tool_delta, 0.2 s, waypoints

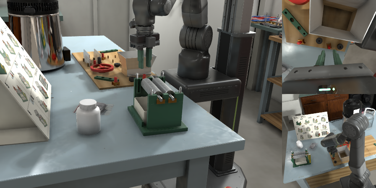R 24 346 1204, 3 100 -1, 79 -2 61, 26. Base. Camera 1256, 1 36 93, 100 -3 0

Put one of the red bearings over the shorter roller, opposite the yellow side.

R502501512502502498500 B500500500
